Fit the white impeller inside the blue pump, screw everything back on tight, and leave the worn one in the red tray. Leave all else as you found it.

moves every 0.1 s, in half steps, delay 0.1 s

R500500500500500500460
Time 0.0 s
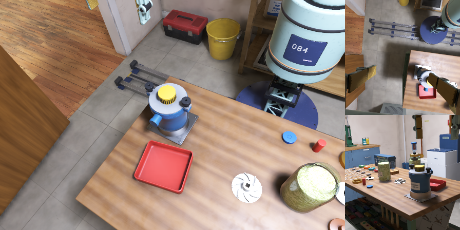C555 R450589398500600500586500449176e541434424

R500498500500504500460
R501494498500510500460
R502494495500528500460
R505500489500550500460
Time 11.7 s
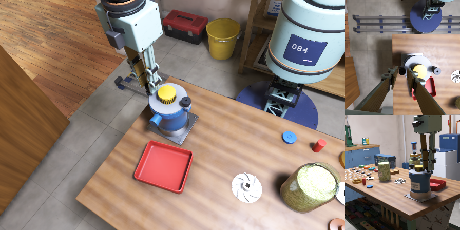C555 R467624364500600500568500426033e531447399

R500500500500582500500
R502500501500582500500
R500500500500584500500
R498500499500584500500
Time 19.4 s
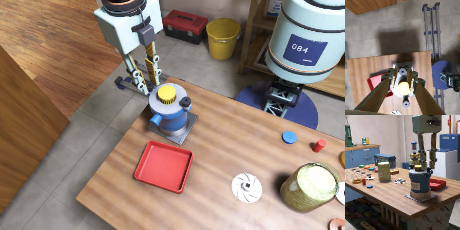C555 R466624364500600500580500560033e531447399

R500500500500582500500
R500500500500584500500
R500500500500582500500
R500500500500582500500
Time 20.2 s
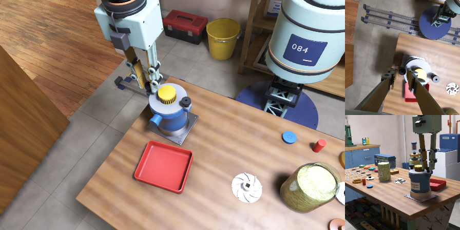C555 R466624364500600500583500444033e531447399

R500500500500584500500
R500500500500582500500
R500500500500582500500
R500500500500582500500
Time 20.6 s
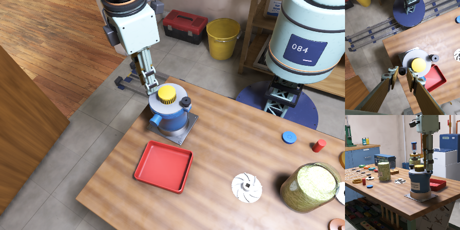C555 R466624364500600500535500406033e531447399

R500500500498582499500
R500500500498582499500
R500500500500582500500
R501500498500582500500
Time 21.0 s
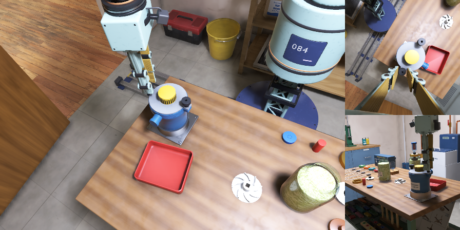C555 R466624364500600500474500403033e531447399

R500500500500584500500
R500500500500584500500
R500500500500582500500
R500500500500582500500
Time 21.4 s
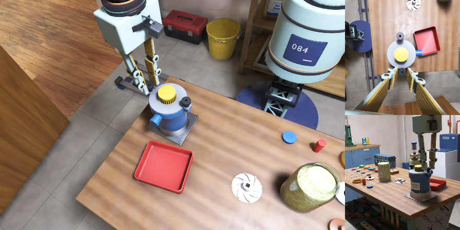C555 R466624364500600500423500436033e531447399

R500500500500582500500
R500500500500582500500
R500500500500582500500
R500500500500582500500
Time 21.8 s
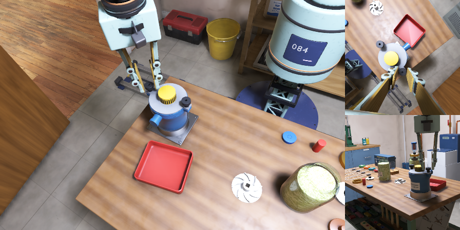C555 R466624364500600500400500493033e531447399

R500500500500582500500
R500500500500582500500
R500500500500584500500
R500500500500582500500
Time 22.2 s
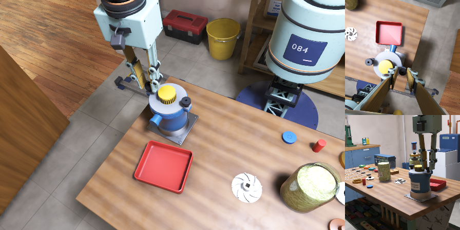C555 R466624364500600500415500552033e531447399

R500500500500566500467
R500500500500536500500
hold
hold
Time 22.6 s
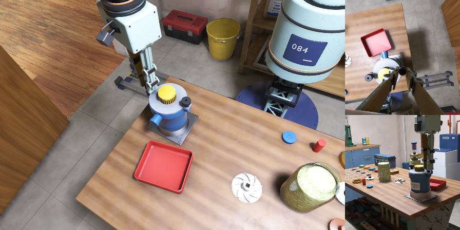C555 R466624364500600500435500576025e531447399

hold
hold
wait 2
R503500499500464500500
R503500499500430500500
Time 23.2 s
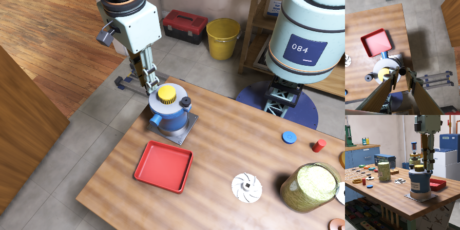C555 R466624364500600500428500569025e531447399

R503500499500416500500
R503500499500416500500
R503500499500416500500
R503500499500416500500
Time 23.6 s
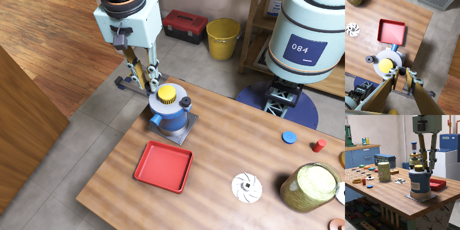C555 R466624364500600500401500515025e531447399

R503500499500414500500
R501500498500414500500
R501500498500416500500
R501500498500416500500
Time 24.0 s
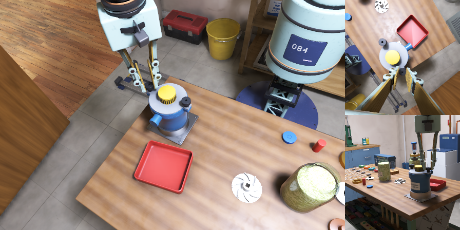C555 R466624364500600500411500455025e531447399

R501500498500416500500
R501500498500414500500
R501500498500414500500
R501500498500416500500
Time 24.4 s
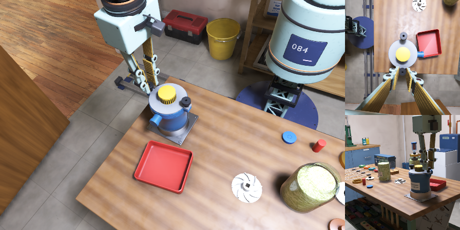C555 R466623364500600500453500411025e531447399

R501500498500416500500
R501500498500416500500
R501500498498416499500
R501500498498414499500
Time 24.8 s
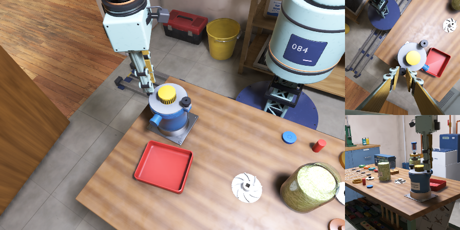C555 R466623364500600500513500401025e531447399

R501500498500414500500
R501500498500416500500
R501500498500416500500
R501500498500416500500
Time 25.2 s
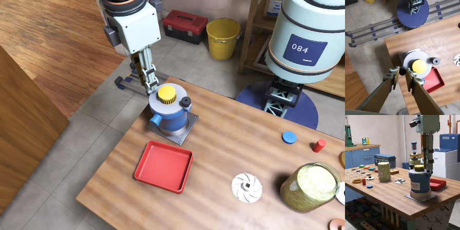C555 R466623364500600500568500427025e532447399

R501500498500416500500
R501500498500416500500
R501500498500416500500
R501500498500414500500
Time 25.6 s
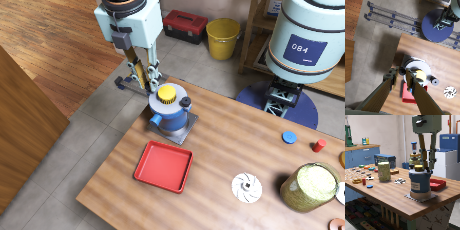C555 R466623364500600500598500480025e531447399

R501500498500414500500
R502500496501416498500
R502500496500416500500
R502500496500416500500
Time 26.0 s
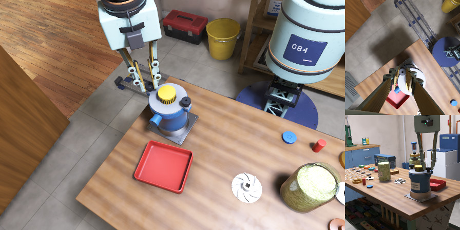C555 R466623364499600500591500540025e532447399

R501500498499416497500
R501500498499414497500
R501500498500416500500
R503500497500416500500
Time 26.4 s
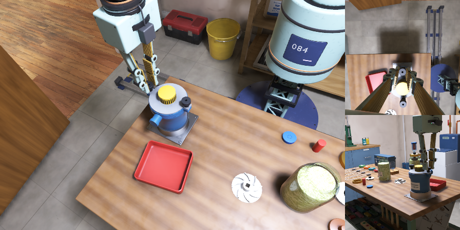C555 R466623364500600500551500586025e531447399

R503500497500414500500
R503500499501414498500
R503500499500416500500
R503500499500426500510
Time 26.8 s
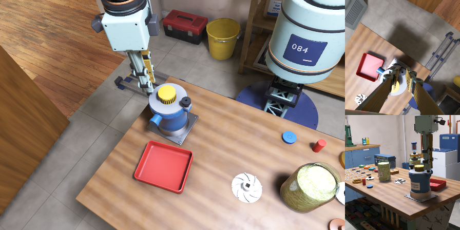C555 R466623364500600500492500600025e532447399

R503500499501456498508
hold
hold
R500500500500510500500
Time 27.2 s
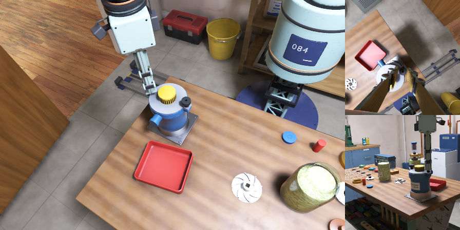C555 R467623364500600500473500596033e531447399

R500500500500540500500
R500500500500570500500
R500500500500582500500
R500500500500582500500
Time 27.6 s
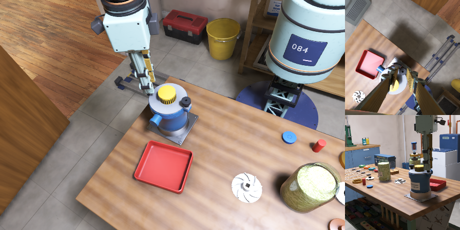C555 R467623364500600500515500599033e531447399

R500500500500582500500
R500500500500584500500
R500500500500582500500
R500500500500582500500
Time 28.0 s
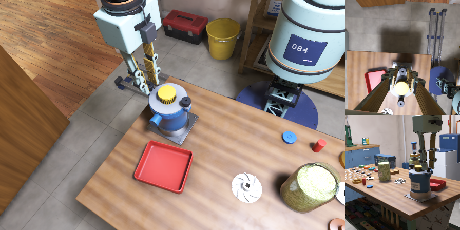C555 R466623364500600500570500572033e531447399

R500500500500582500500
R500500500500582500500
R500500500500582500500
R500500500500582500500
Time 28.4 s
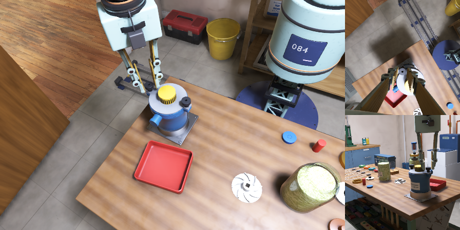C555 R467623364500600500598500518033e531447399

R500500500500582500467
R500500500500558500500
R500500500500524500500
hold
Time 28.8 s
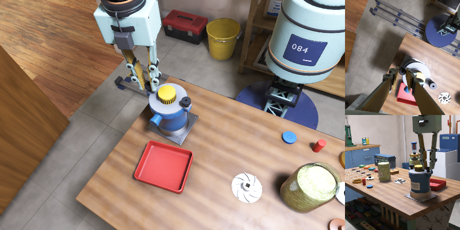C555 R466623364500600500597500476026e531447399

hold
R502500501500474500500
R502498501500442500500
R502498501500422500500
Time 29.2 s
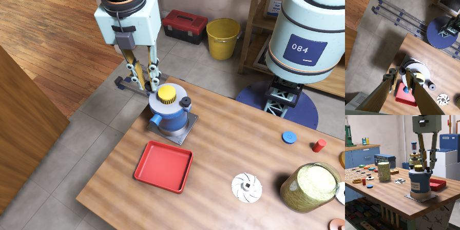C555 R466623364500600499600500496025e531447399

R503498499502416501500
R500498500502414501500
R500498500500414500500
R500496500500416500500
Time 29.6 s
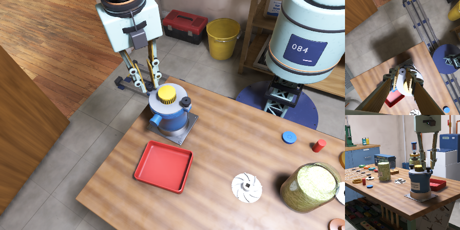C555 R466623364500600500584500554025e531447399

R500496500500416500500
R500496500500416500500
R500496500500418500500
R501494498500418500500
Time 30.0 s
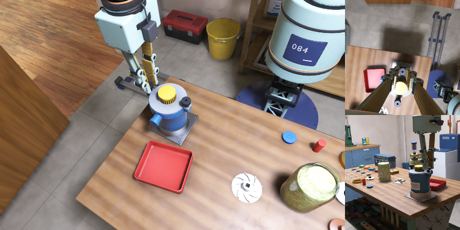C555 R466623364500600500536500593025e531447399

R501494498500418500500
R500498500498418499500
R500500500500428500500
R500500500500458500500
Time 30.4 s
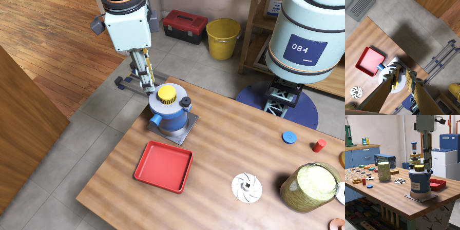C555 R466623364500600500479500598025e532446399

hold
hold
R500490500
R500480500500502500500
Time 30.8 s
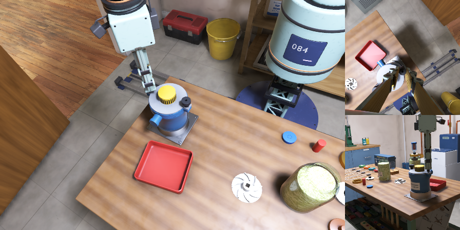C555 R466622364500600500473500596025e532446399

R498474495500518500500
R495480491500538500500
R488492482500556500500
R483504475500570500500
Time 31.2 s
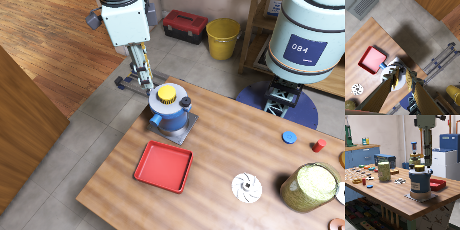C555 R465618362500600500498500600027e534445399

R477518463500576500500
R473526457500576500500
R471530452499576502500
R469534451499576502500
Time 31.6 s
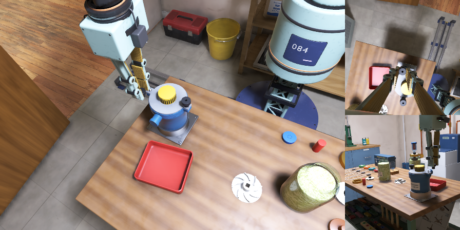C555 R460622353501600501552498585025e528451393

R469538451498576504500
R469542451498576504500
R472544455497576503500
R473548457497576503500
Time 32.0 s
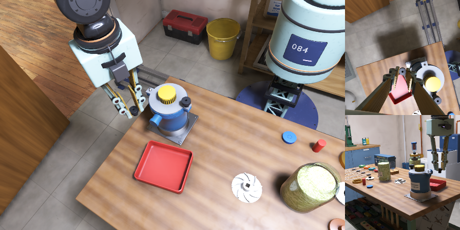C555 R454631343501600501590498544025e522461385

R476552461498576504500
R479556464498576504500
R481560469498576504500
R484562477497576503500
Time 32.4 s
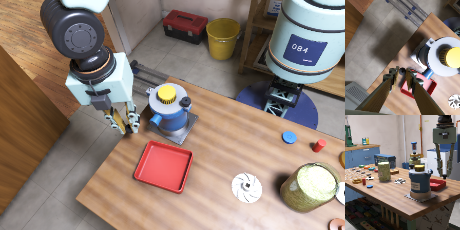C555 R449643335501600501599500488025e515471378

R491562485497576501500
R496558494499576502500
R497548497499576502500
R500540500499572502500
